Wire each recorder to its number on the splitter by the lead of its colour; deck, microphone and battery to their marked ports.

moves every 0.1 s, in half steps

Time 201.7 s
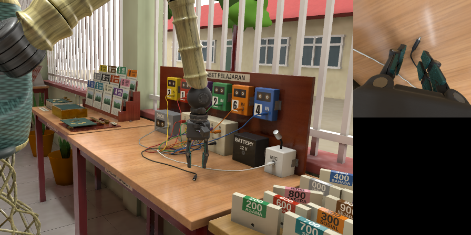C511 R519593531500600500400500504028e484421520

R498530500500512500500
R496542501500516500500
R498542500500512500500
R498532498500506500500
R498518498
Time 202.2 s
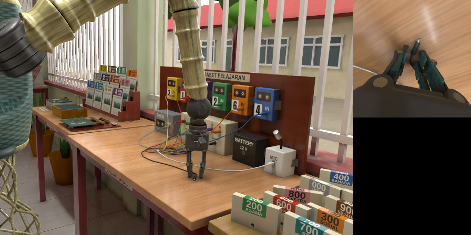C511 R519603530500600499401500514026e488429522

R498510500
hold
R500502502
R500502502500500500473
hold
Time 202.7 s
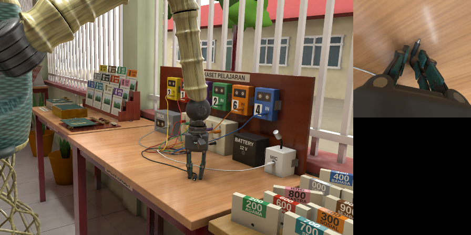C511 R519604530500600500401500514019e489430522

hold
hold
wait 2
R500490502500498500500
R500476502500494500500
R503464504500480500500
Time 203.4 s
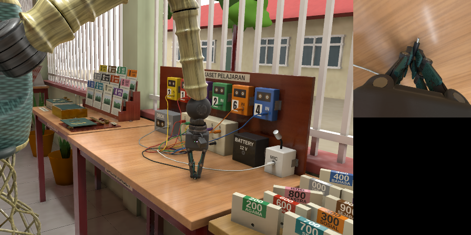C511 R519602531500600500401500512010e488428522

R505458505500464500500
R509456509500454500500e486468476
R512458512500450500500e489470471
R517460516500450500500
R519462519500450500500
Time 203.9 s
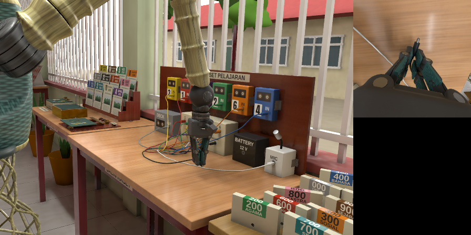C511 R522590533500600500404500471010e484420516

R522464525500448500500
R522468527500448500500
R524474527500448500500
R526482526500448500500
R526492526500450500500
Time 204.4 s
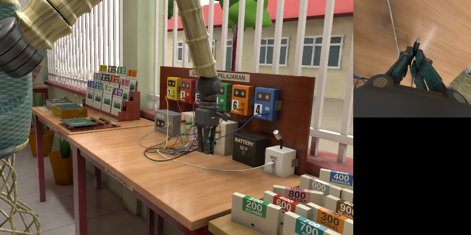C511 R528583540500600500430500429010e484417510

R528498526500450500500e524518470
R528506526502448500500e530526469
R528512524502448500500e530530475
R530518526502450500500
R530522526500450500500
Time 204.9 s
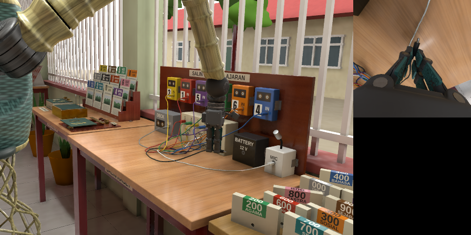C511 R536584546500600500467500406010e492425503

R530524524500450500500
R530522526502450500500
R532520525502448500500
R534518525500448498500
R535514527500448498500e529544481
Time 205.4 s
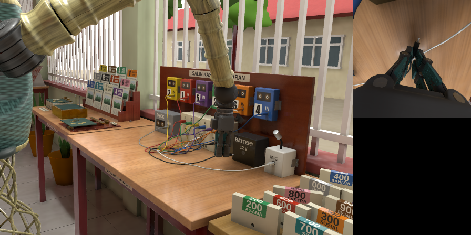C511 R546591554499600499520500402010e500436500

R535510529502450500500
R537506527502452500500
R536506523502458500500
R530502522500474498500
R521500517500488498500
